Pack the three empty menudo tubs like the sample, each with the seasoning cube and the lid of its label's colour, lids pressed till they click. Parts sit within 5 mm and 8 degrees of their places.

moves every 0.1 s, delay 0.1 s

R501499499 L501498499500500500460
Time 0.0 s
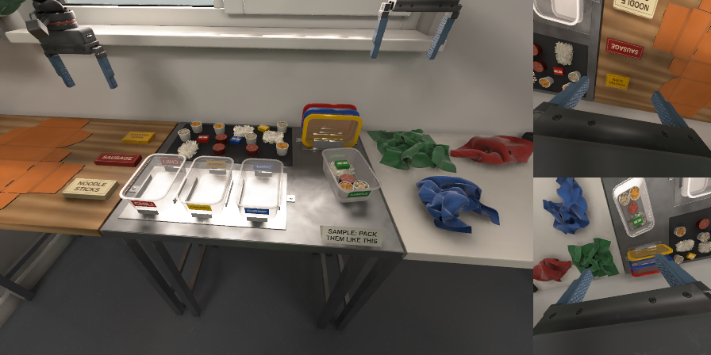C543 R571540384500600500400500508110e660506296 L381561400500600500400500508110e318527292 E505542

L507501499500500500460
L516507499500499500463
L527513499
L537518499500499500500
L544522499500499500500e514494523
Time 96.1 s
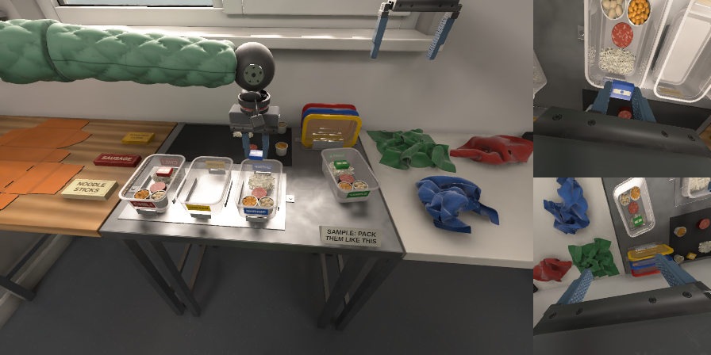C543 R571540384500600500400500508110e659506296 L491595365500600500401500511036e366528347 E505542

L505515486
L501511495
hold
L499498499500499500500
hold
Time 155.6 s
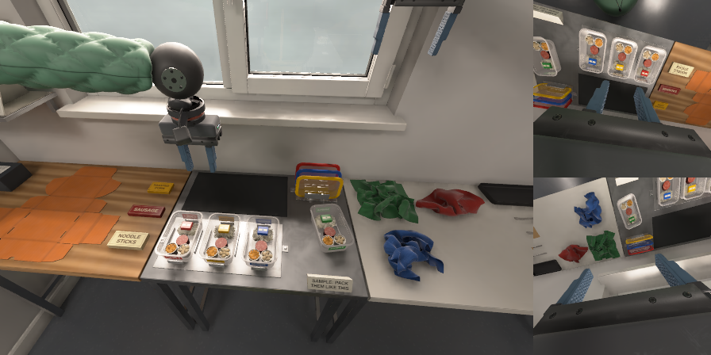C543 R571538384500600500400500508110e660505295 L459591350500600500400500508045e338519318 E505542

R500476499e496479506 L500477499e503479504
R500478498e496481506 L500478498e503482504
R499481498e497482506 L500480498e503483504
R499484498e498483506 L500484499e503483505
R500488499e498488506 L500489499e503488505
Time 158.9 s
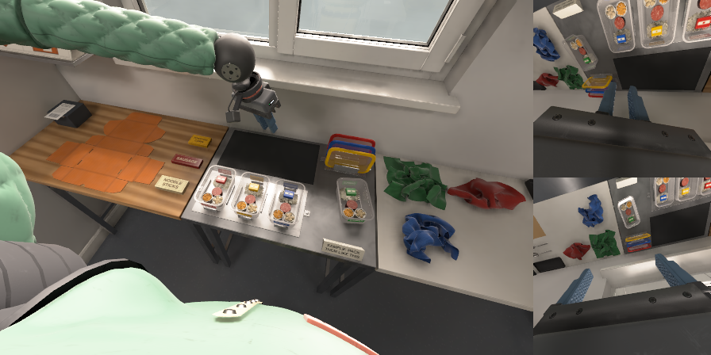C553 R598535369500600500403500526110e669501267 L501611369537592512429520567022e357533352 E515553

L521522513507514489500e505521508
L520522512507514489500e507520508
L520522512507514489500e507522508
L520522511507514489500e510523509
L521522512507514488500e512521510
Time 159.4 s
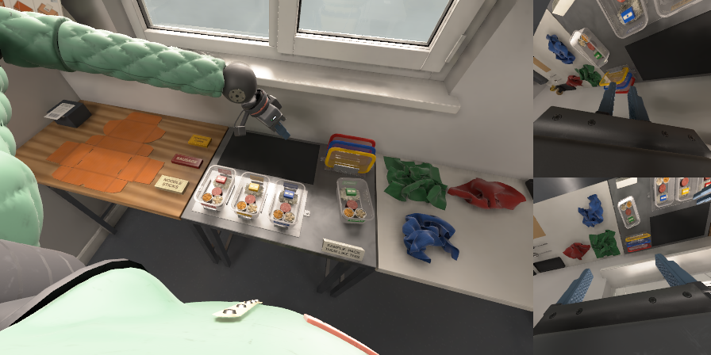C553 R598535369500600500403500526110e669501266 L512623377557582510453522585022e359543355 E515553

L521522512507514488500e515520511
L520522511507514489500e516522511
L520522511507514489500
L520521511507514489500
L520521510507514489500
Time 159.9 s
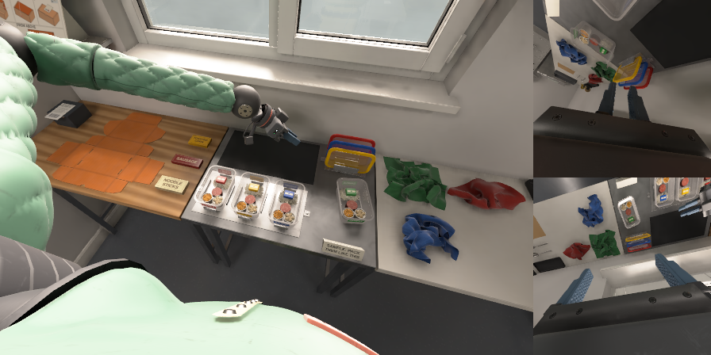C553 R598536369500600500403500526110e669501266 L523636383574567502481518597022e364554359 E515553

L518520510506514489500
L518520509506513490500e513558501
L517519508506512490500e513560498
L517519508507513490500
L516520509507513490500
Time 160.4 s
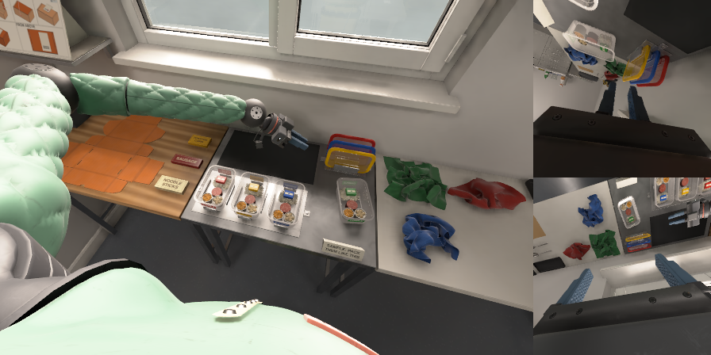C553 R598535369500600500403500526110e669501266 L532647389584553489507509599022e370576360 E515553

L519523514506512490500
L523528521505511491500
L525531524504507494500e543547502
L527532526503503497500e546535506
L526525520e541524507
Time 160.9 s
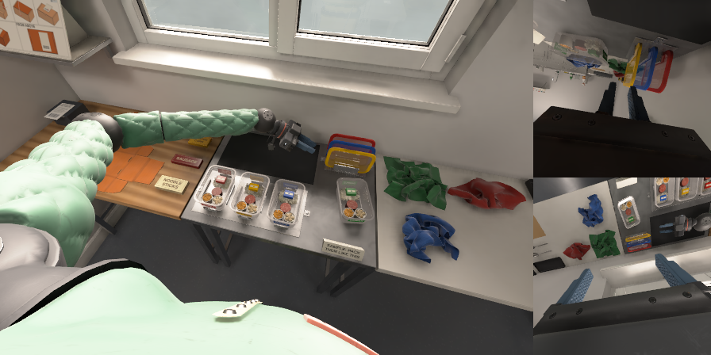C553 R598535369500600500403500526110e669501266 L544662399588542477526498597022e383606358 E515553

L523517507e532516505
L516507499e523509504
L507501497500500500500e514505502
hold
hold
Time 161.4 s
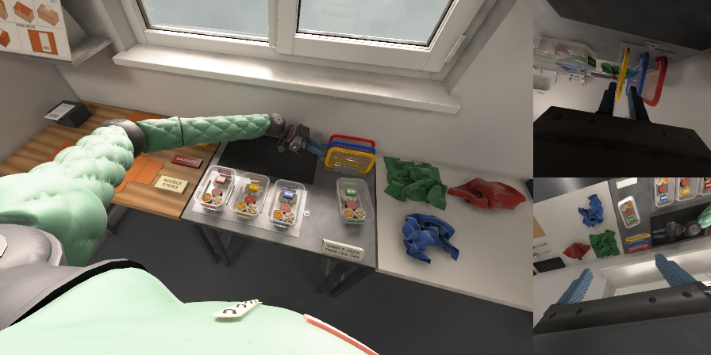C553 R597536369500600500403500526110e669501266 L552669402588542477526497596022e394613359 E515553

hold
hold
L506503498499500500500
L514507496498500501500
L518509494498500501500
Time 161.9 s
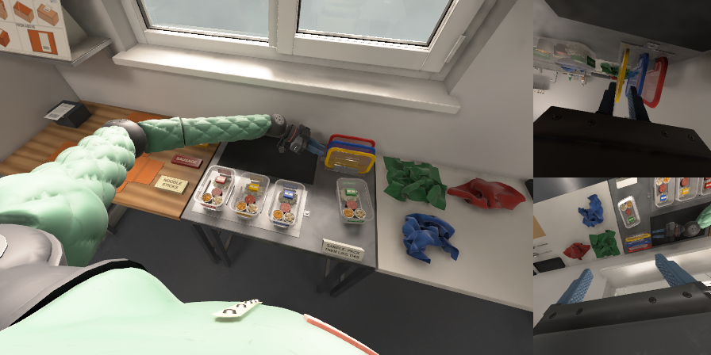C553 R598536369500600500403500526110e669501266 L554670402588542477526498596022e395613360 E515553

L516507495
L509504496
hold
hold
L498498499500500500494
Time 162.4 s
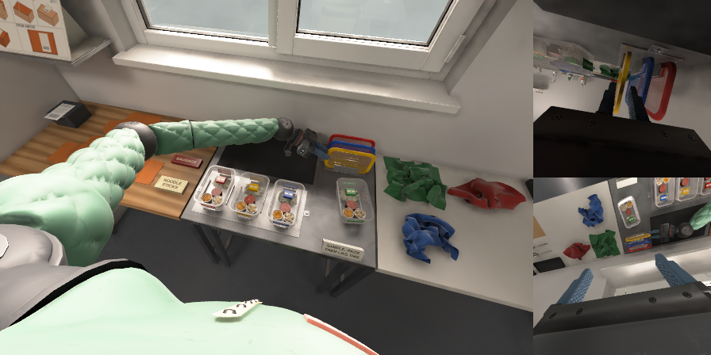C553 R597536369500600500403500526110e669501266 L560674401587543476526500596022e401616360 E515553

hold
hold
L500498499500500500494
hold
L499498499500500499497
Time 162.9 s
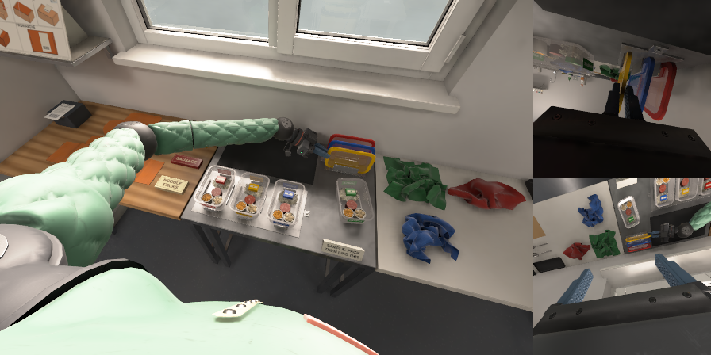C553 R598536369500600500403500526110e669501266 L560673401587543476526500596010e401616360 E515553

hold
L498499499500500500497
hold
hold
hold
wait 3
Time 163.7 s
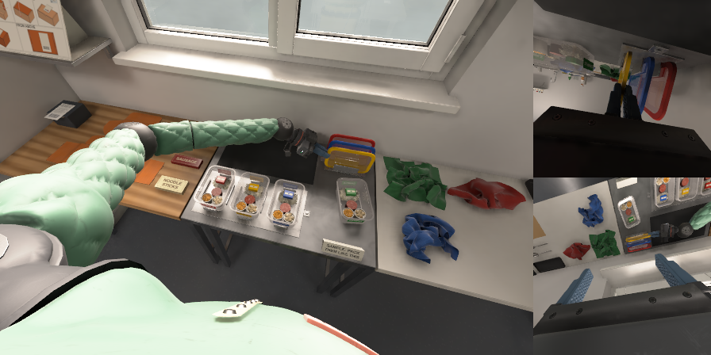C553 R598536369500600500403500526110e669501266 L560673401587542476526500596006e401616360 E515553

hold
L498498499
Le506500502
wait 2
L499490499
L499481500
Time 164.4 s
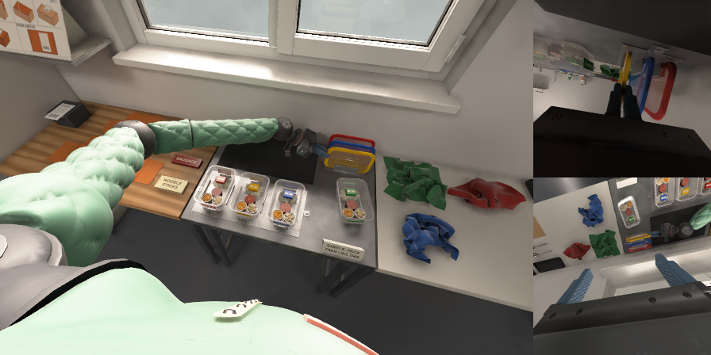C553 R598536369500600500403500526110e669501266 L559673400587542476526500596006e401615361 E515553

L499473500
L498470498e499487506
L496472489498498499500e493489503
L493477479496496498500e487495498
L488483465492493496500e477503490
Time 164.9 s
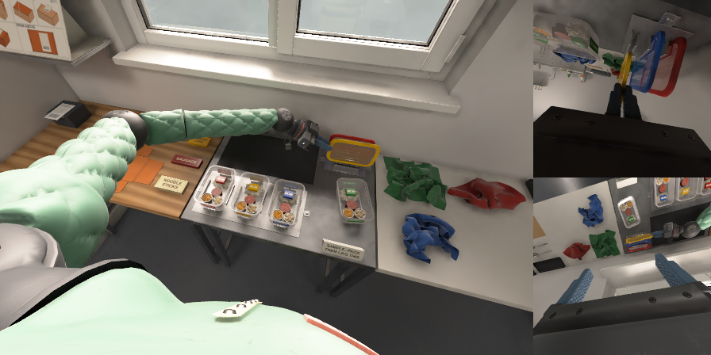C553 R598536369500600500403500526110e669501266 L559660398588541477524502597006e397608363 E515553

L483485458489491494500e470508484
L477490461487489493500e467514478
L472492469486488493500e466519473
L469495476486488493500e466523469
L469497480486489492500e468525466
